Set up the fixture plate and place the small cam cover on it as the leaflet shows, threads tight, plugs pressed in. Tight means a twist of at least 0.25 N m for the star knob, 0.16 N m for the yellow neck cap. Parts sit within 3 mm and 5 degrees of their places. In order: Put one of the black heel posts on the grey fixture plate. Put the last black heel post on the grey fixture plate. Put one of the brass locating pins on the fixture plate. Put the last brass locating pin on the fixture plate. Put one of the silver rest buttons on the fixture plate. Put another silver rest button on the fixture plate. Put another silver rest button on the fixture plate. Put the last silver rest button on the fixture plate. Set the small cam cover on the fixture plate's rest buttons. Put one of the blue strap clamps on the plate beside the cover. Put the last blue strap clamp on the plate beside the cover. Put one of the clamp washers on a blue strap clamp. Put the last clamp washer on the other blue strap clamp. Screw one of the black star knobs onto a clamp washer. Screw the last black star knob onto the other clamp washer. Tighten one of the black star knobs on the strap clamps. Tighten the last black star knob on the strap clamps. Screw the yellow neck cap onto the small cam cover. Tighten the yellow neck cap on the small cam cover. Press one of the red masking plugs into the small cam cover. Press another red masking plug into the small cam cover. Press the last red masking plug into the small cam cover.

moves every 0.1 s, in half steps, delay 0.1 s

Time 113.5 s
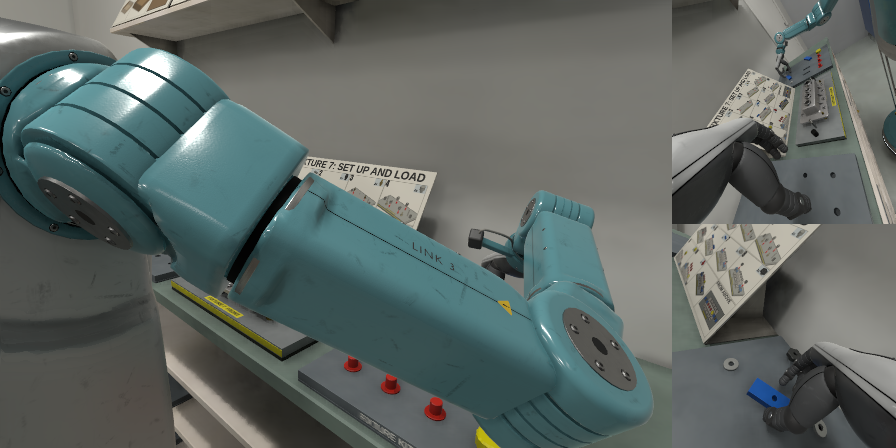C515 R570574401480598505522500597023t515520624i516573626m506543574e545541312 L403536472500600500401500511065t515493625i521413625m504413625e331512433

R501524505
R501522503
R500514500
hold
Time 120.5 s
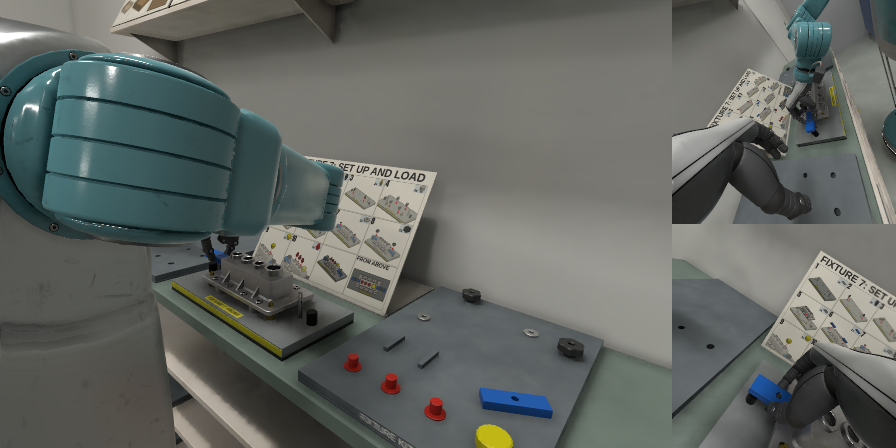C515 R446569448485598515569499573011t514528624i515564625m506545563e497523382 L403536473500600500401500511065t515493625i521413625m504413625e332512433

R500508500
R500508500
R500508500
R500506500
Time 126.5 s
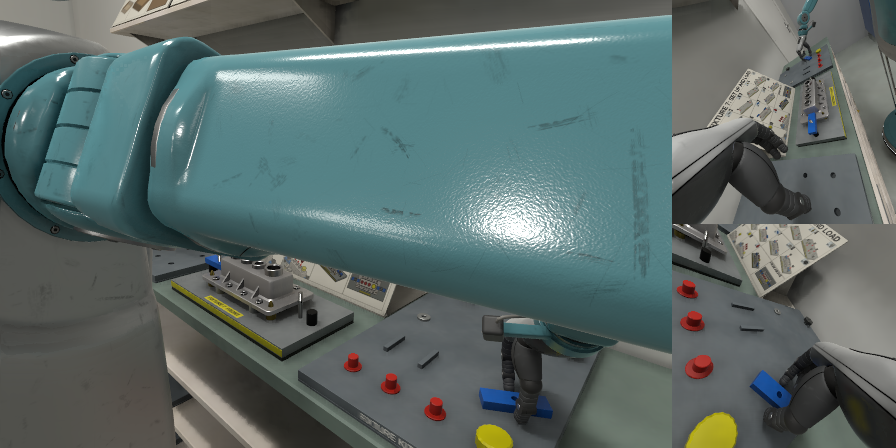C515 R565579355499600500517500599022t515521624i515572625m506543574e542503268 L403536473500600500401500511065t515493625i521413625m504413625e332512433

Rt500503500i500496500
Rt500503500i500496500
Rt500503500i500496500
Rt500503500i500495500
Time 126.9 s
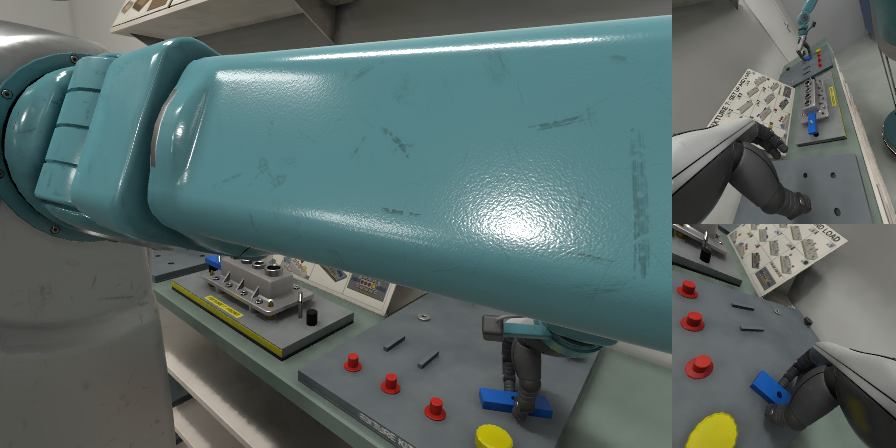C515 R565579355499600500517500599014t515526624i515567625m506543574e542503268 L403536473500600500401500511065t515493625i521413625m504413625e332512433

Rt500503500i500501500
Rt500499500i500499499
Rt500505499i501493498m500500499
Rt501511497i502486496m500500497
Rt501515496i502484496
Rm500500497
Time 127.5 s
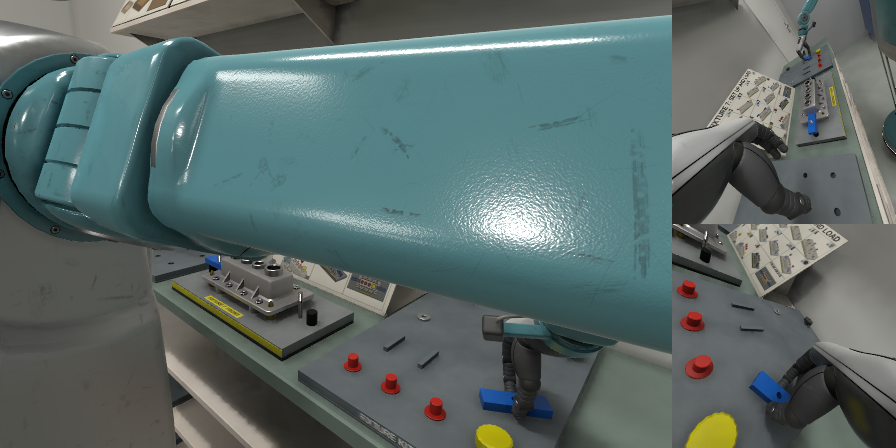C515 R565579355499600500517500599011t515528624i516564625m507544572e542503268 L403536473500600500401500511065t515493625i521413625m504413625e332512433

Rm500500497
Rm500500497
Rm500500497
hold
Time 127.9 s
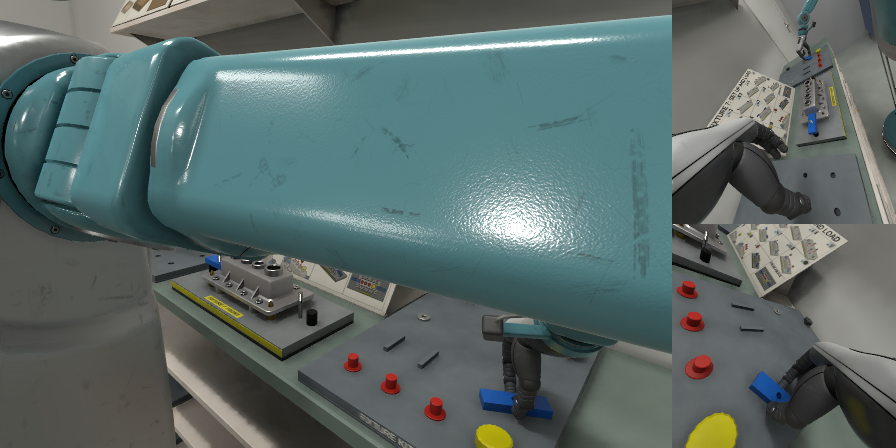C515 R565579355499600500517500599011t515528624i516563625m507544568e542503268 L403536473500600500401500511065t515493625i521413625m504413625e332512433

R500496500m500500497
R500488500
R499474513500504500500m500500497
R495460536500510500500
R478454559500514500500
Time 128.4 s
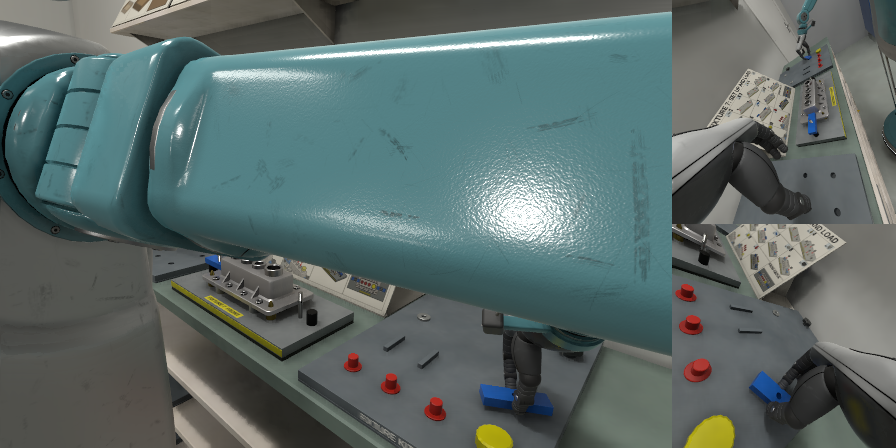C515 R565577356499600500518500598011t515528624i516563625m507544565e542503268 L403536472500600500401500511065t515493625i521413625m504413625e332512433

R453458574500516500500m500501499
R433464577501518498500
R422470575501520498500
R417476572500520500500
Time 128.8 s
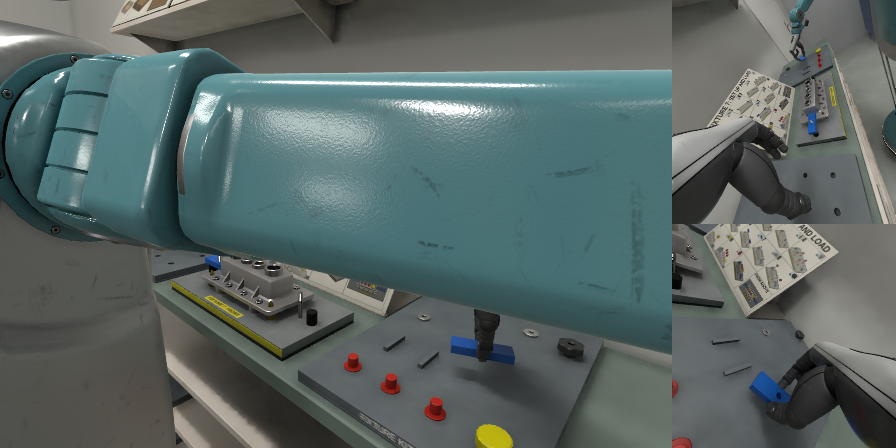C515 R556568370500600500529500596011t515528624i515563625m507545563e546505276 L403536473500600500401500511065t515493625i521413625m504413625e332512433

R413482570500520500500e532516585
R411484566502520501500
R410484564502520501500
R405490561499520502500
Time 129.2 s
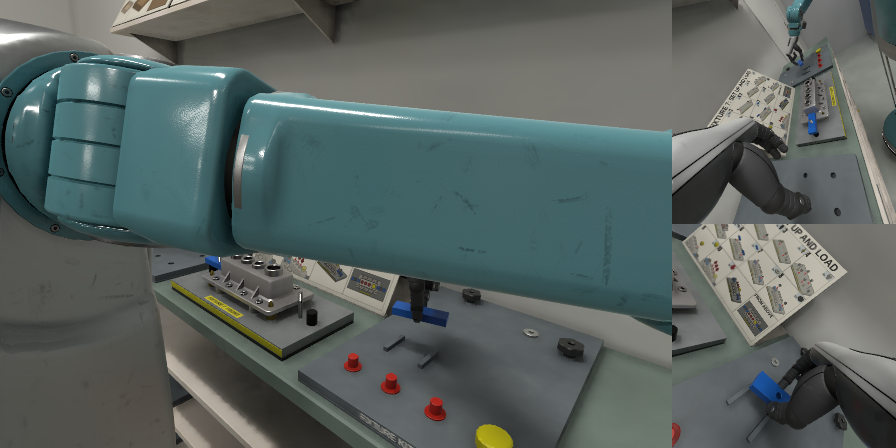C515 R538564386500600501543499590011t515528624i515563625m507545563e553509294 L403536473500600500401500511065t515493625i521413625m504413625e332512433

R404492558500518500500e499522633
R404494555500518500500e488514636
R401496551500520500500
R402500545500518500500
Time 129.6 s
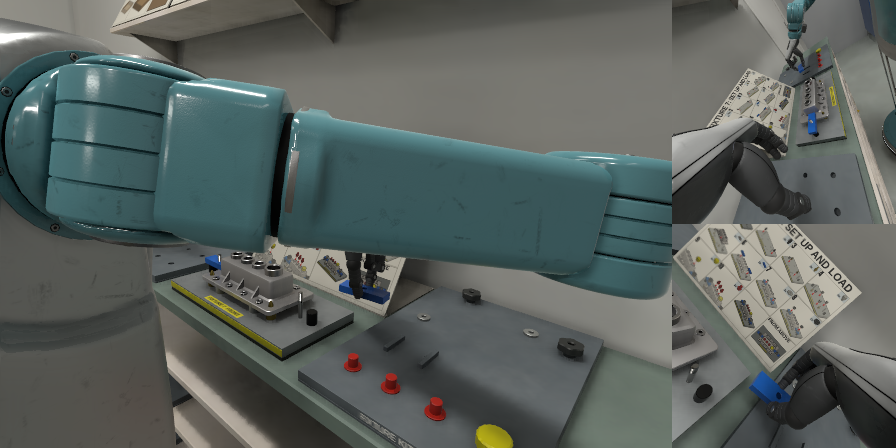C515 R515562400500600500557500582011t515528624i515563625m507545563e551515330 L403536472500600500401500511065t515493625i521413625m504413625e332512433

R405504533500516500500
R421506517500514500500
R443506502500510500500e466504559
R471506495500506500500e483492529
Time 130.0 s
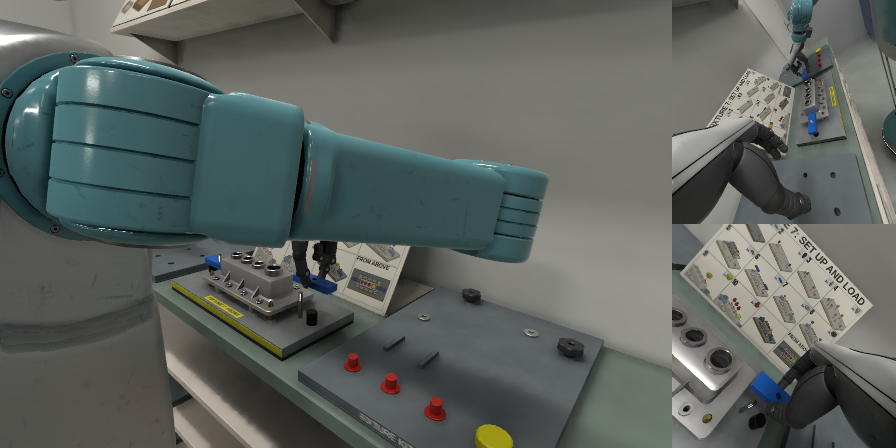C515 R498563406500600501565500576011t515528624i515563625m507545563e543519347 L403536473500600500401500511065t515493625i521413625m504413625e332512433

R489502496e494492510
Re499498502
R501500498
hold
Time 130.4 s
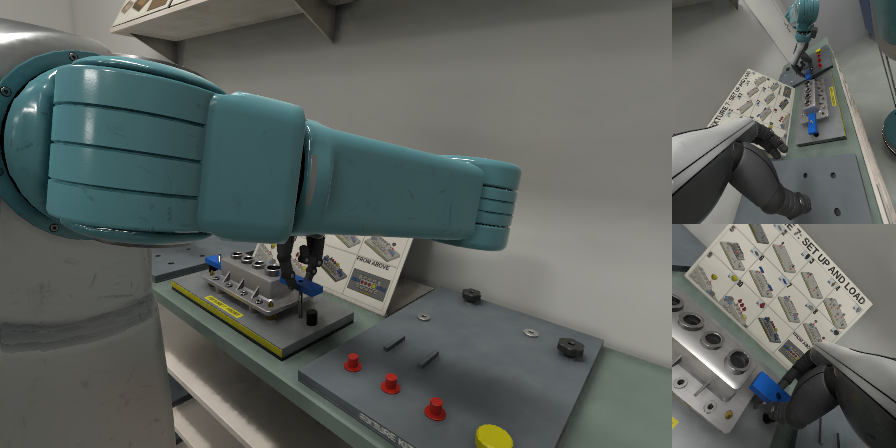C515 R493563405500600501567499574011t515528624i515563625m507545563e541518351 L403536472500600500401500511065t515493625i521413625m504413625e332512433

hold
hold
hold
R499502502
R498504503
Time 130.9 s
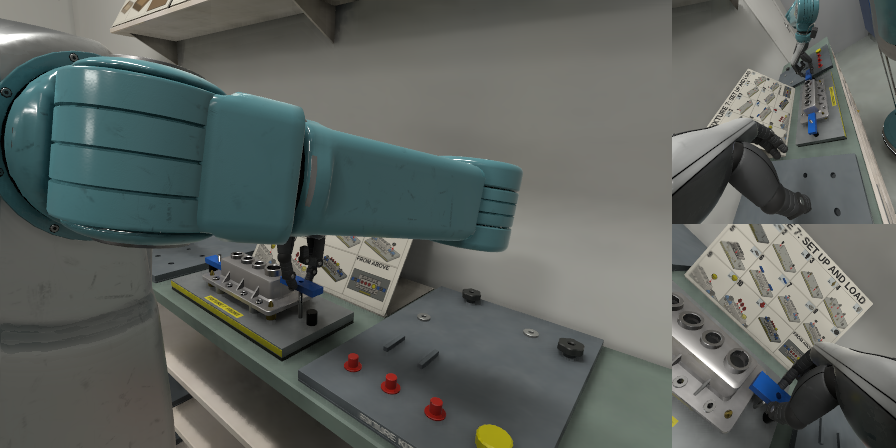C515 R494564405500600501567500574011t515528624i515563625m507545563e541518351 L403536473500600500401500511065t515493625i521413625m504413625e332512433

R498508503501502498500
R499508502
R500508500
R500508500
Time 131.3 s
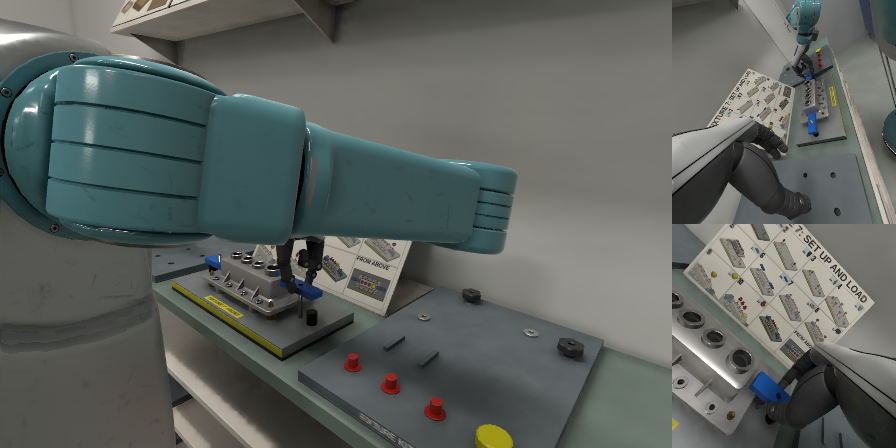C515 R493566406501600501568499573011t515528624i515563625m507545563e541519352 L403536473500600500401500511065t515493625i521413625m504413625e332512433

R500510500
R500510500
R500508500
R500508500
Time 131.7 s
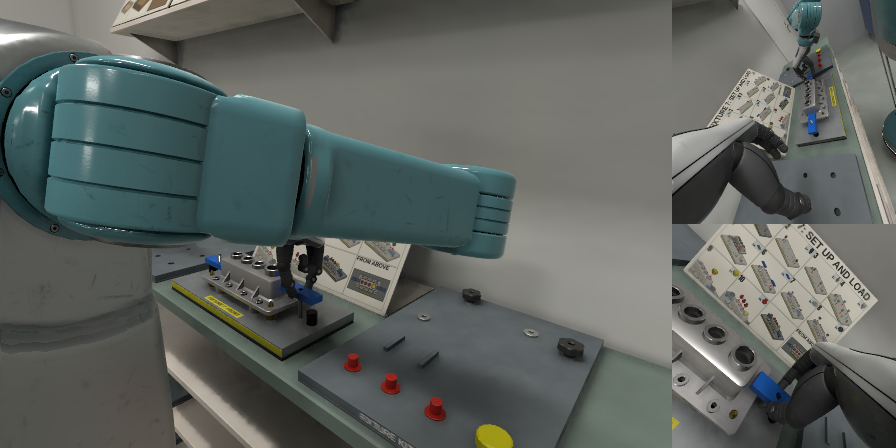C515 R493568406501600501568499573011t515528624i515563625m507545563e540520351 L403536473500600500401500511065t515493625i521413625m504413625e332512433

R500508500
R498510499
R500510500
R500508500
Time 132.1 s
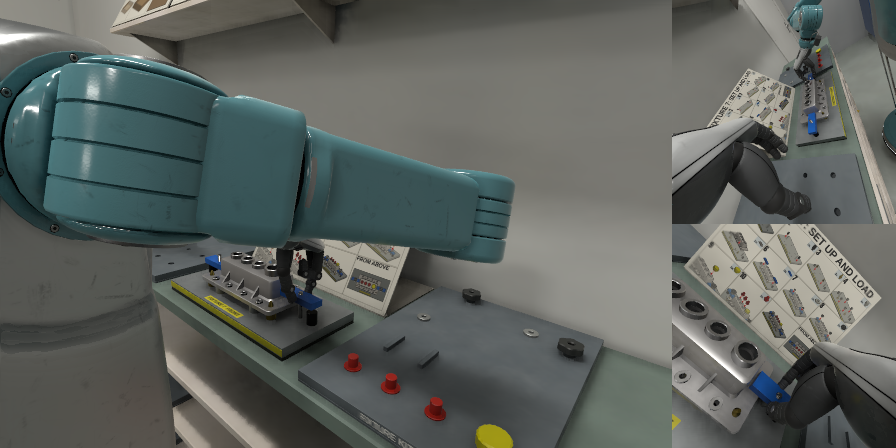C515 R493570406501600501568499573011t515528624i515563625m507545563e540522351 L403536473500600500401500511065t515493625i521413625m504413625e332512433

R500508500
R500508500
R500506500
hold
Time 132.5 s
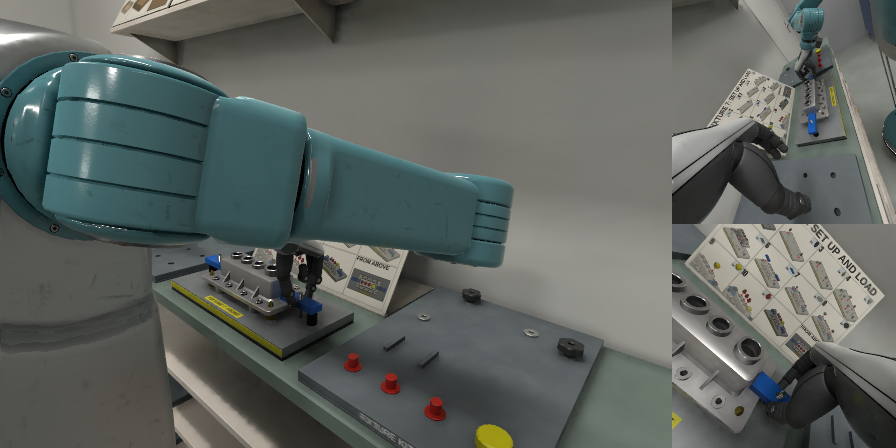C515 R493572406501600501568499573011t515528624i515563625m507545563e540523351 L403536473500600500401500511065t515493625i521413625m504413625e332512433

hold
hold
R500500500t502513497i501489497
Rt501502500i500502501m500500501
Rt500486503i499520503m500500502
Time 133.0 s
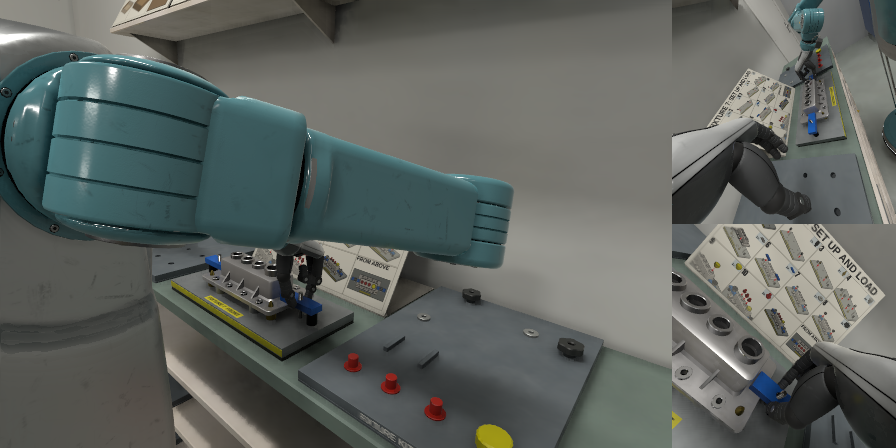C515 R493572406501600501568499573011t515528624i515564625m507545563e540523351 L403536473500600500401500511065t515493625i521413625m504413625e332512433

Rt499470501i498531501m500500506
Rt500465498i500534497m499500506
Ri501522495m499500506
Rt501487497m500500505
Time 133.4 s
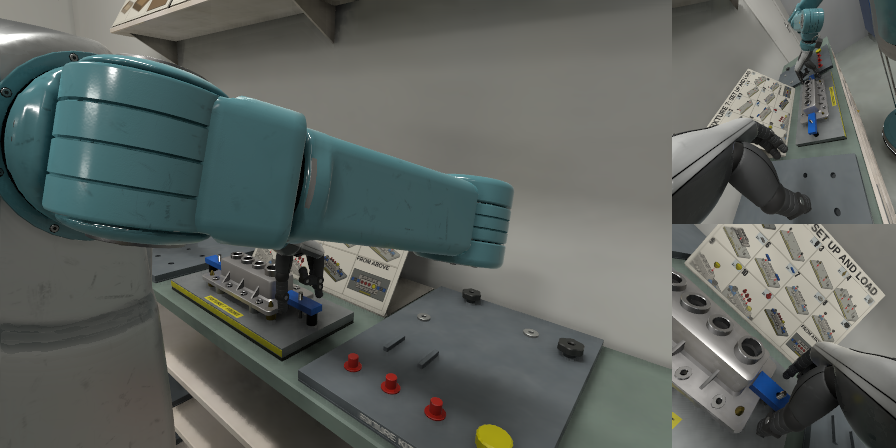C515 R493572406501600501568499573053t515501626i514594627m507544568e540523351 L403536473500600500401500511065t515493625i521413625m504413625e332512433

Rt500494499m500499504
Rm500499503
hold
R500496500t500510501i500496500
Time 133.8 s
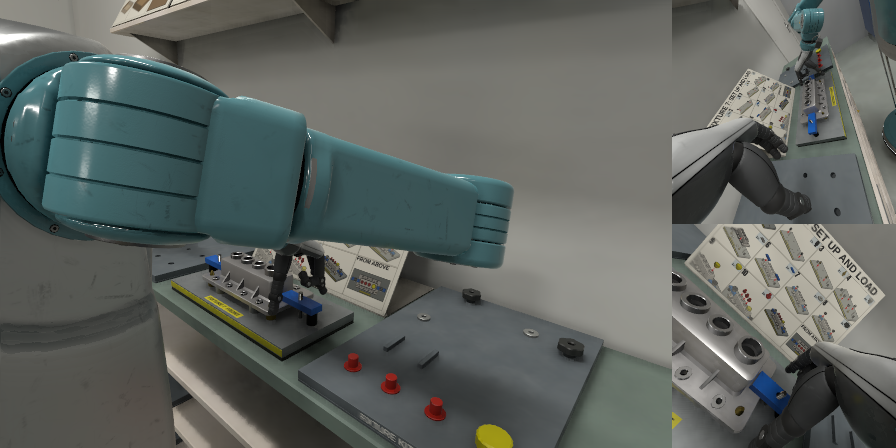C515 R493572406501600501568499573069t515488623i515601625m506543574e540523351 L403536473500600500401500511065t515493625i521413625m504413625e332512433

R500484500t500516501i500491500
R513476501t500515498i500491499
R545478503t500511493e527470469
R574486503t500512485i500493490e538470446
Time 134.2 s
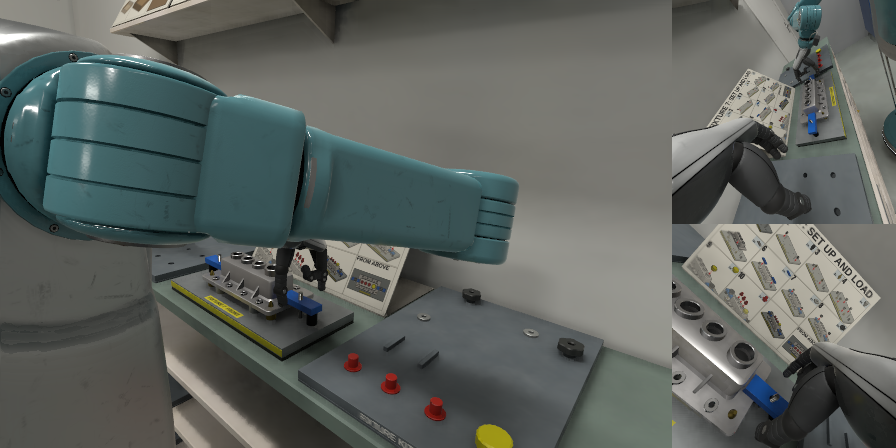C515 R497568406501600501568499573045t515506621i515590625m506543574e543519348 L403536473500600500401500511065t515493625i521413625m504413625e332512433

R595494507499500502500t501510485i501488482
R606502508t501510490i501490485
R611510508t500504496i501491492
R611516508t500503498i500497498
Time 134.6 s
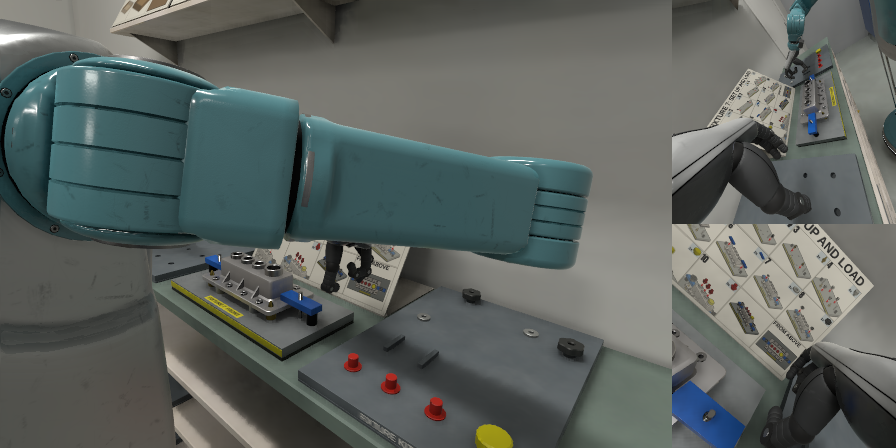C515 R516568407500600500568500573027t517518607i516577608m506543574e549516336 L403536472500600500401500511065t515493625i521413625m504413625e332512433

R609520507
R604524507t500503499i500498499m500500499e511494453
R595530507t500501500i500498500m500501500e508498463
R576532504m500500499e504502477
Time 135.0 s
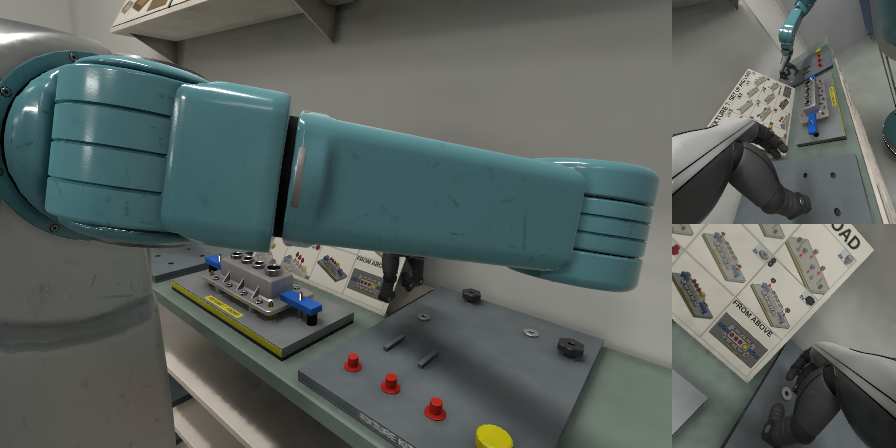C515 R540573409500600500568500574023t516520606i517573607m506543574e552515324 L403536472500600500401500511065t515493625i521413625m504413625e332512433

R547534502500498500500t500504500i500496499m500500498
R522524501t500499500i500499500m500500501
R507512500t501500500i500501500m500500501
R500502500
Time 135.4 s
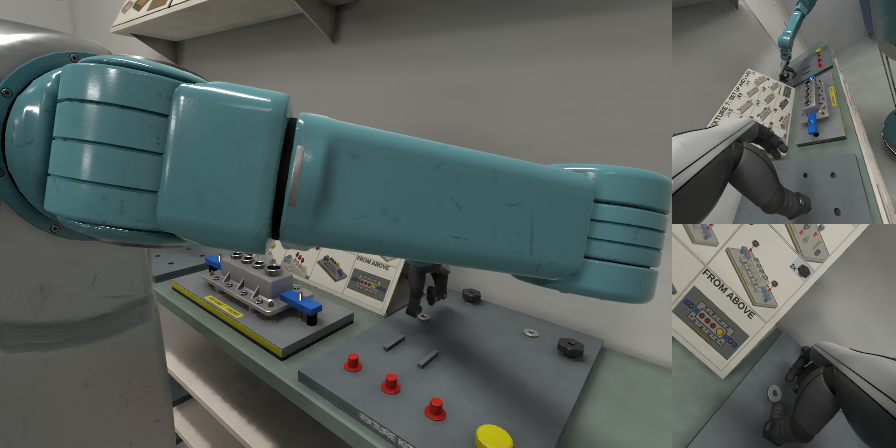C515 R549579409500600500567500574021t517521606i517571607m506544574e553517321 L403536473500600500401500511065t515493625i521413625m504413625e332512433

hold
hold
hold
R500510504t499500500
R499520509
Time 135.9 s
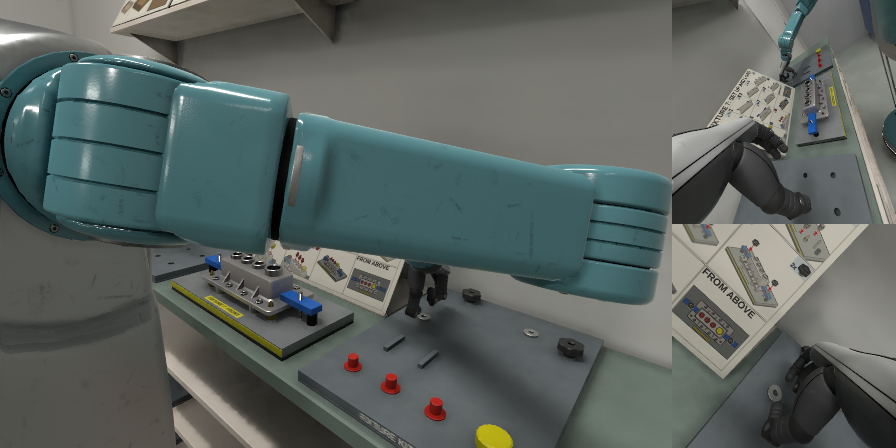C515 R549580409500600500567500574022t517521606i517572607m506544574e553517321 L403536472500600500401500511065t515493625i521413625m504413625e332512433

R499524506
R499522502
R500514500
hold
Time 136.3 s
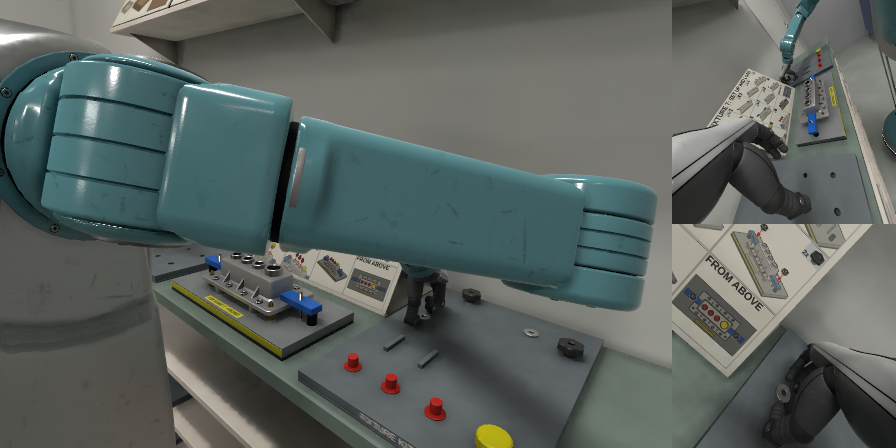C515 R548584410500600500567500574021t516522606i517572607m506544574e552519323 L403536473500600500401500511065t515493625i521413625m504413625e332512433

hold
Rt500502501i500498501
Rt501505501i501496501
Rt501504500i501496501
Rt501503499i501495500
Ri500495500
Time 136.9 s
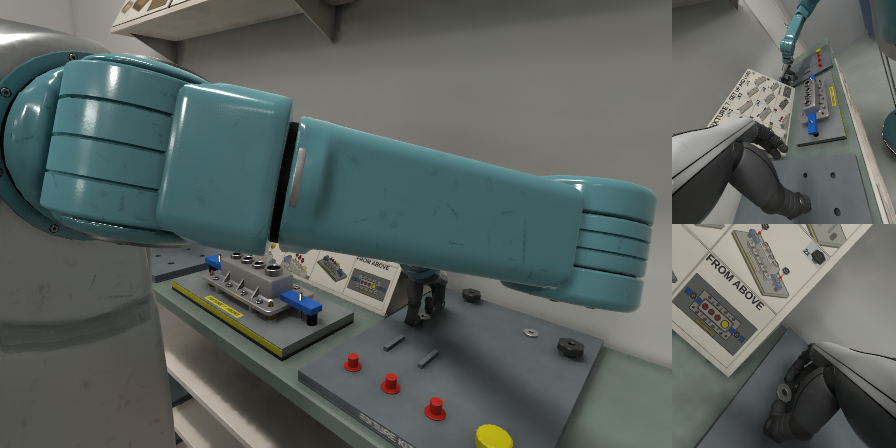C515 R548584410500600500567500574016t517525607i518568608m506544574e552519323 L403536472500600500401500511065t515493625i521413625m504413625e332512433

Rt500502500i500495500
Rt500502500i500495500
Rt500503500i500495500
Rt500503500i500495500
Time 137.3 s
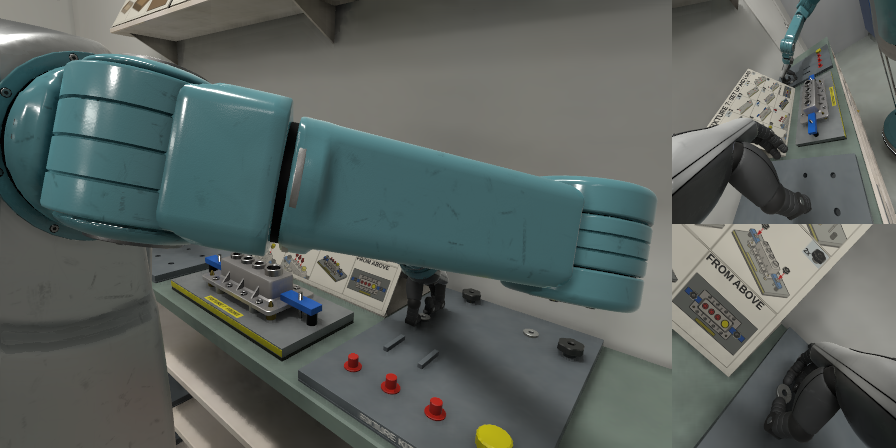C515 R548584410500600500567500574011t517528606i518563607m506544574e552519323 L403536472500600500401500511065t515493625i521413625m504413625e332512433

Rt500501499i500499499
Rt500502498i501497498m500500497
hold
Rt500503499i501496499m500500497
Rm500500497
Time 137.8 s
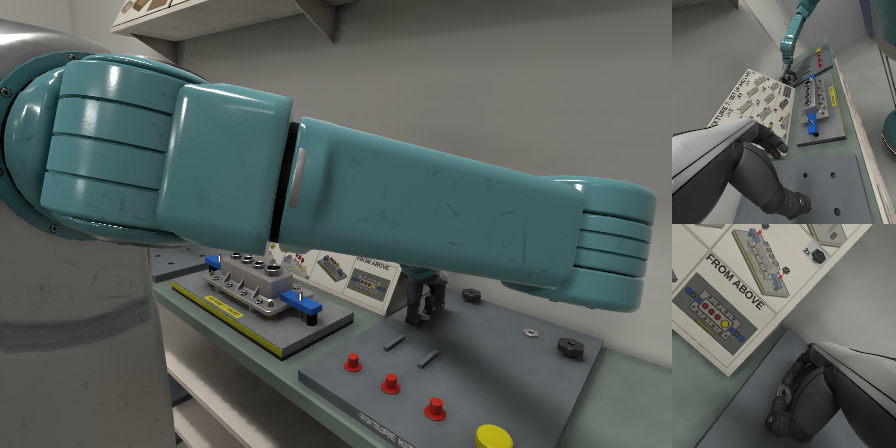C515 R548584410500600500567500574010t518528606i518563607m506544572e552519323 L403536472500600500401500511065t515493625i521413625m504413625e332512433

hold
Ri500495498m500500497
R500500500
R500494500m500500497
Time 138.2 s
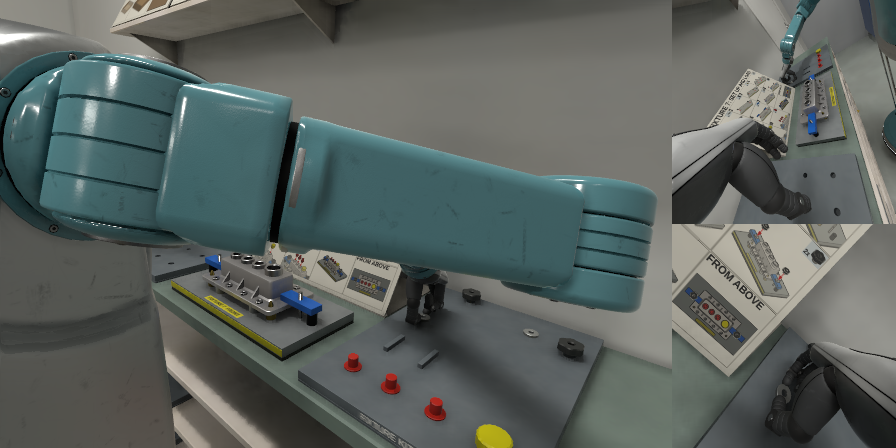C515 R548584410500600500567500574009t518529606i518563608m506544568e552519322 L403536472500600500401500511065t515493625i521413625m504413625e332512433

R499484502
R490458506502496501500
R476438509502492501500m500501498
R448434518502490504500
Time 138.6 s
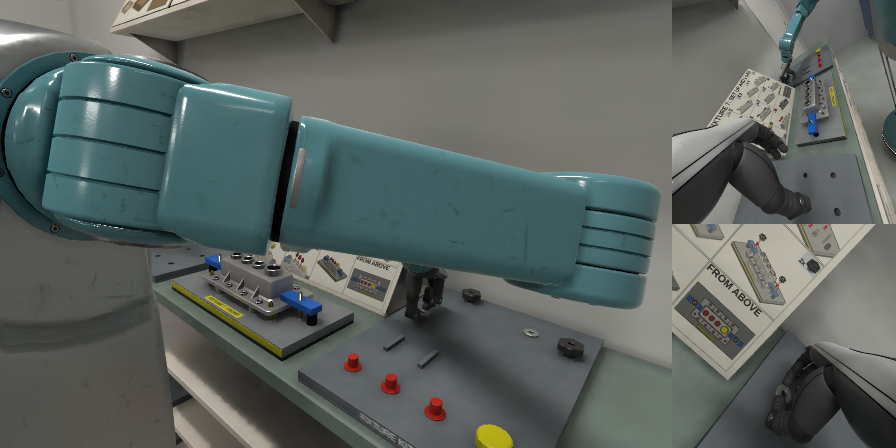C515 R547580411499600501566500575009t518530607i518563608m506544566e552518322 L403536473500600500401500511065t515493625i521413625m504413625e332512433

R424440528502486504500
R409452533502486504500e491484548
R403464536502486504500e487486559
R398474536501486503500
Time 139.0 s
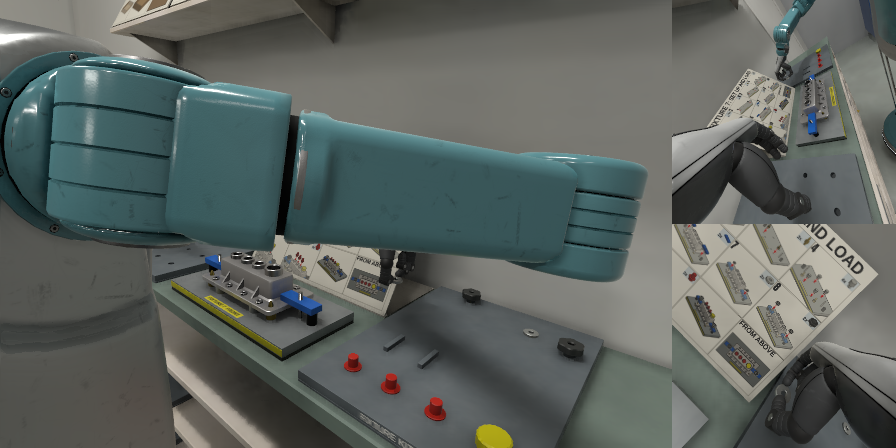C515 R530566417497600503558500581009t518530607i518563608m506545564e551513332 L403536473500600500401500511065t515493625i521413625m504413625e332512433

R398480536501486503500
R397484538502486504500
R398490536501486505500e466500568
R398494536501486505500e461500568
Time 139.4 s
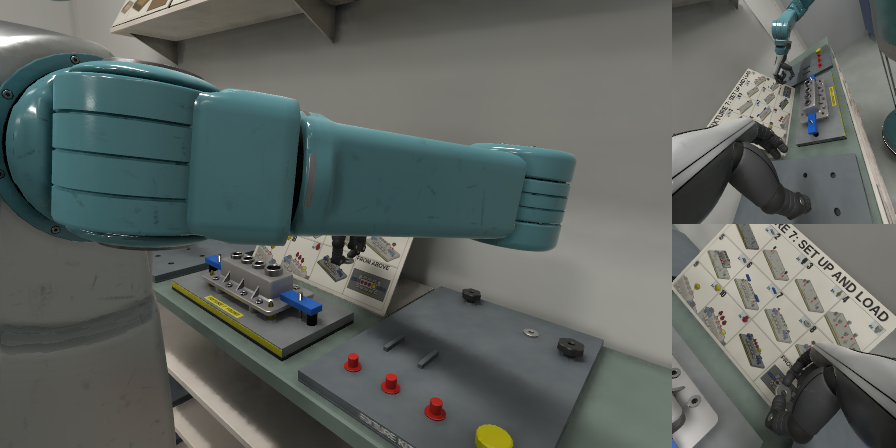C515 R508562425494600503549500587009t518530607i518563608m506545564e545514347 L403536472500600500401500511065t515493625i521413625m504413625e332512433

R397496538502486504500e458504566
R397498538502486504500e450506566
R397500538502486504500e445506563
R397502538502486504500e443506559
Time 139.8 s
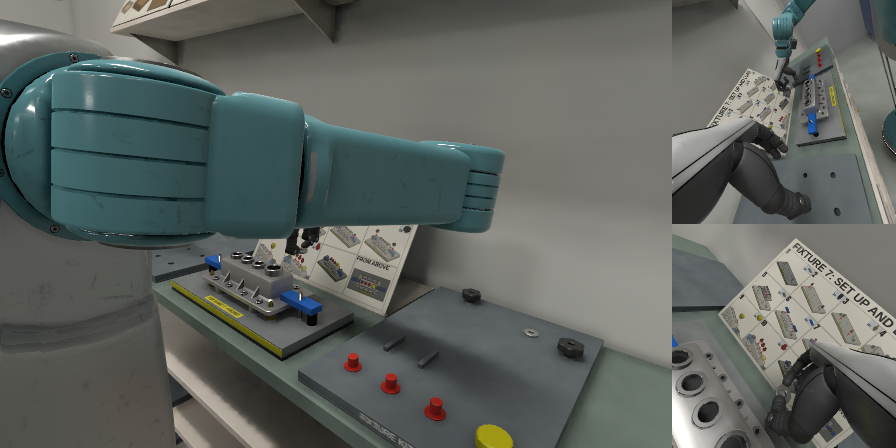C515 R488561432491600504541500591009t518530607i518563608m506545564e537514358 L403536473500600500401500511065t515493625i521413625m504413625e332512433

R397506538501484505500e438508556
R397508538501484505500e435510553
R398508536502486504500e431510548
R404512535502488504500e430510541
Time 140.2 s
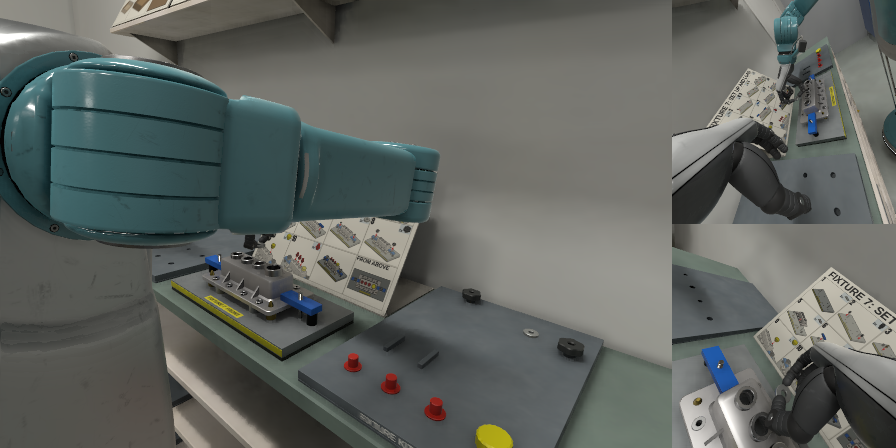C515 R463563442487599503529501596009t518530607i518563608m506545564e519516373 L403536473500600500401500511065t515493625i521413625m504413625e332512433

R415514532502488504500
R439516522502490504500
R462514513
R484508504502498501500
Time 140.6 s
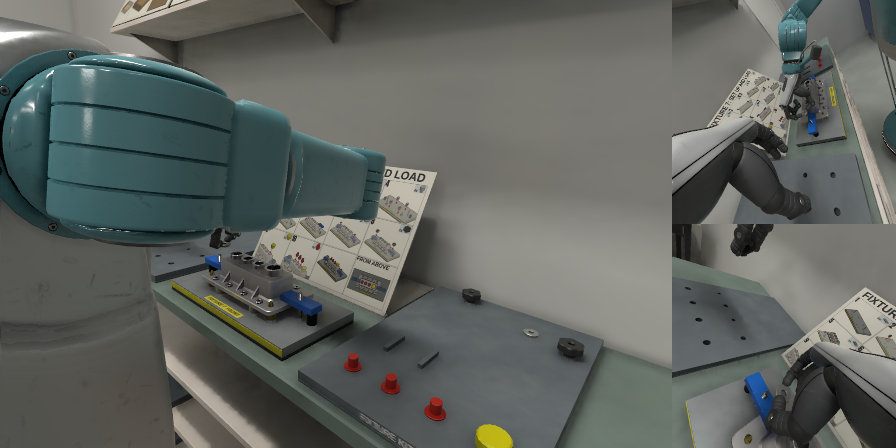C515 R448565447485599503522501598009t518530607i518563608m506545564e510518378 L403536473500600500401500511065t515493625i521413625m504413625e332512433

R497504501
hold
hold
R500500500
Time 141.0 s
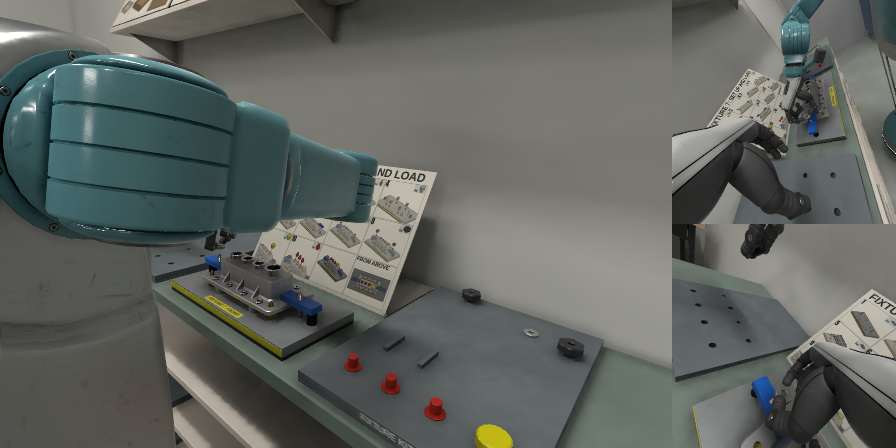C515 R446566448485599503521500598009t518530607i518563608m506545564e508519379 L403536473500600500401500511065t515493625i521413625m504413625e332512433

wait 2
R500502500
R499506502
R496510502
R497512501
R500510500
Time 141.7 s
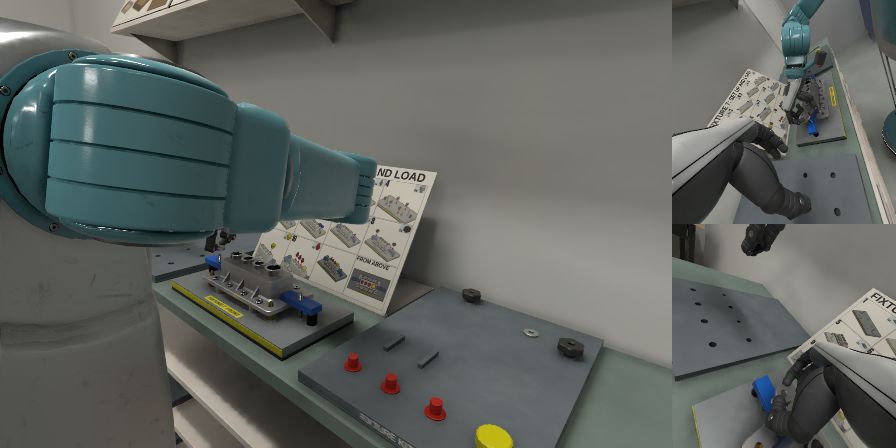C515 R445568448485599503521500598009t518530607i518563608m506545564e507520379 L403536473500600500401500511065t515493625i521413625m504413625e332512433

R502510501t498502499
R502510501
R500510500
R500512500
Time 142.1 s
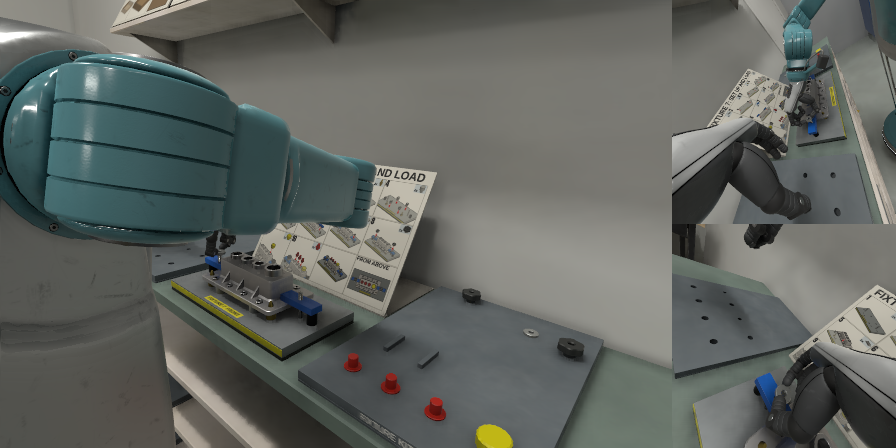C515 R446570448485599503521500598009t517530607i518563608m506545564e507521379 L403536473500600500401500511065t515493625i521413625m504413625e332512433

R500512500
R500512500
R500510500
R500510500
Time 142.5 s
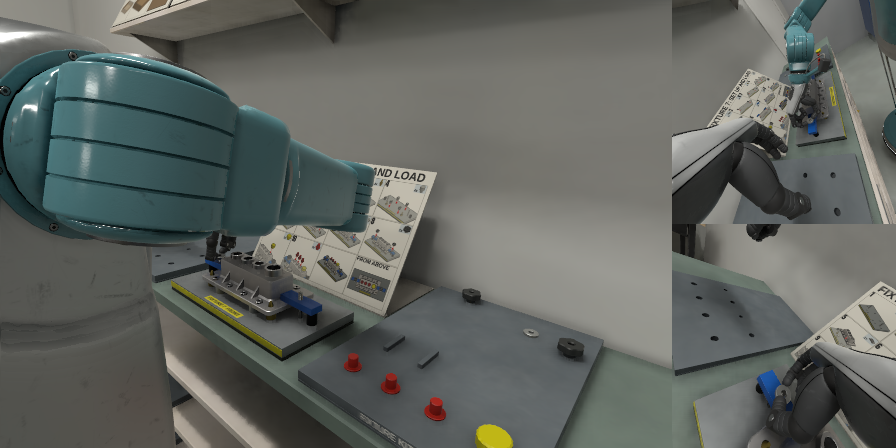C515 R445572448485599503521500598009t517530607i518563608m506545564e507523378 L403536473500600500401500511065t515493625i521413625m504413625e332512433

hold
hold
hold
R500500500500498500500t500501499i501497499
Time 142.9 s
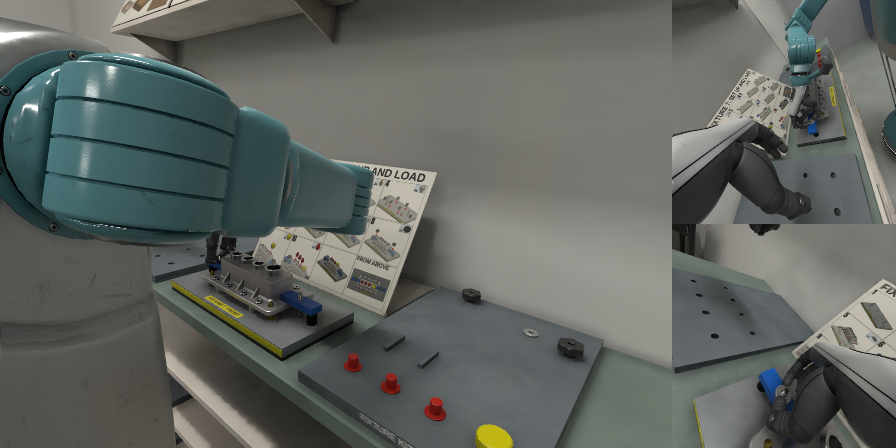C515 R445573448485599503521500598009t517530607i518563608m506545564e507523378 L403536473500600500401500511065t515493625i521413625m504413625e332512433

R500500500500496500500t501500500i500499500
Rt500499500i500501500
Rt500498500i500502500
Rt499497500i499503500
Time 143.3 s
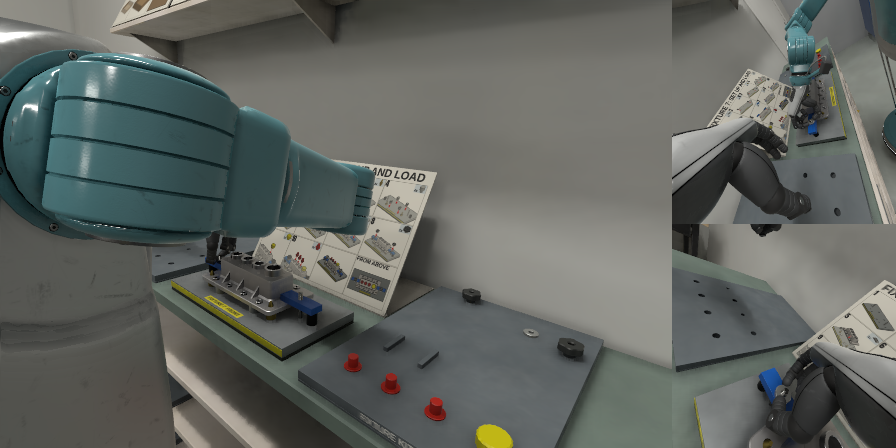C515 R445573448485599503520500598009t517529607i518563608m506545564e507523378 L403536472500600500401500511065t515493625i521413625m504413625e332512433

R500498500t499493500i499508499m500499504
R500488500t500493501i499508500m500499507
R503476499t500496500i499506500m500499507
R516458496500502500500m500500505e518470501
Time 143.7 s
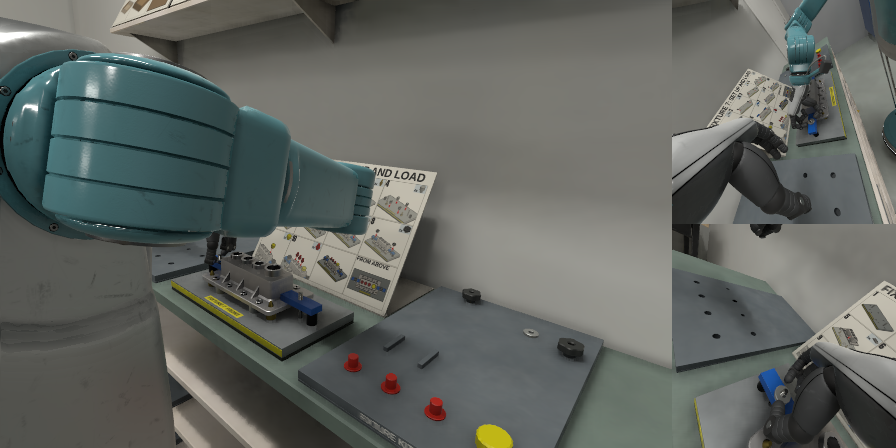C515 R445572448485599503520500598019t516523607i517570608m506544568e507523378 L403536473500600500401500511065t515493625i521413625m504413625e332512433

R535446488498504499500t500500499m500500503
R563448479499504497500m500500502
R586456471499504497500
R598470466499504497500m500500501
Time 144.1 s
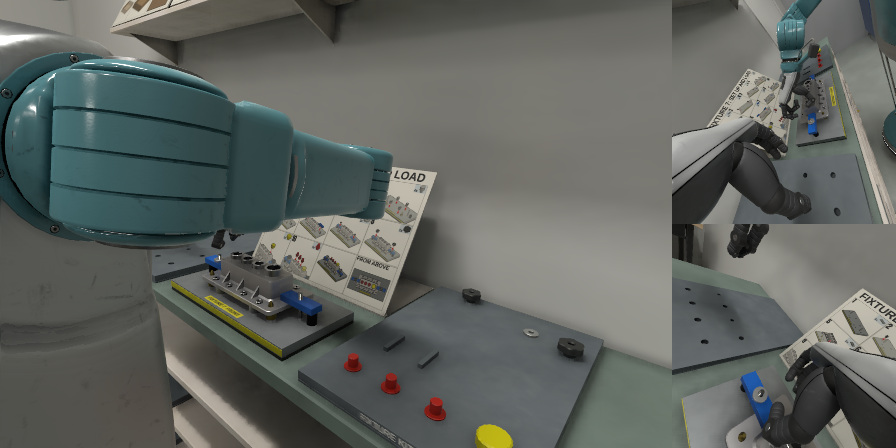C515 R453562446486599504522500598021t517522607i516573608m506543573e514516376 L403536473500600500401500511065t515493625i521413625m504413625e332512433

R601480466498506496500e574482448
R602488467498506496500e570484443
R602492467498506496500e565488438
R602496467e560494435
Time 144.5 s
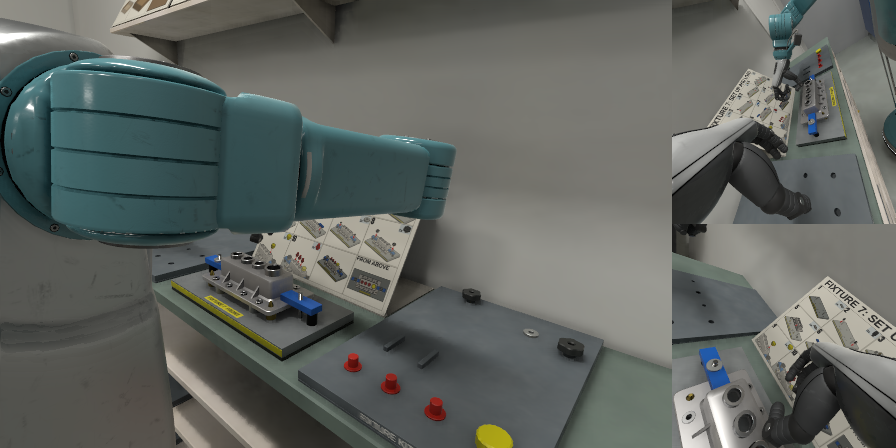C515 R477557437488599504526500597021t517521606i516573608m506543574e534513361 L403536473500600500401500511065t515493625i521413625m504413625e331512433

R602498467499506497500e555496432
R603500465499506497500e551494428
R603502465498506496500e544496428
R602506467498506496500e539496428
